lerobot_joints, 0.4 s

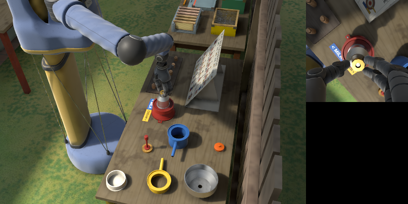R joints 96 46 -125 123 -62 -12 -148, 572 -259 173, 0 0 -100, 66 -75 0, 31, tips 0 -28 177, 15 26 178, -15 26 178. Torso joints 878. Base. Camera 698 -1681 1507, -9 70 -71, 100 9 -4
{"j1.pos": 96.4, "j2.pos": 46.3, "j3.pos": -125.0, "j4.pos": 123.3, "j5.pos": -62.0, "j6.pos": -12.5, "j7.pos": -148.4, "grip.pos": 21, "thumb_x.pos": 0.0, "thumb_y.pos": -27.8, "thumb_z.pos": 176.6, "index_x.pos": 15.2, "index_y.pos": 26.2, "index_z.pos": 178.0, "middle_x.pos": -15.2, "middle_y.pos": 26.2, "middle_z.pos": 177.8, "t1.pos": 877.7, "forward.pos": 0.0, "left.pos": 0.0, "turn_left.pos": 0.0}

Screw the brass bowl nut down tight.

{"j1.pos": 96.2, "j2.pos": 46.2, "j3.pos": -124.7, "j4.pos": 123.3, "j5.pos": -62.4, "j6.pos": -12.6, "j7.pos": -144.9, "grip.pos": 14, "thumb_x.pos": 0.0, "thumb_y.pos": -24.8, "thumb_z.pos": 175.8, "index_x.pos": 15.2, "index_y.pos": 23.2, "index_z.pos": 177.2, "middle_x.pos": -15.2, "middle_y.pos": 19.2, "middle_z.pos": 177.9, "t1.pos": 877.7, "forward.pos": 0.0, "left.pos": 0.0, "turn_left.pos": 0.0}
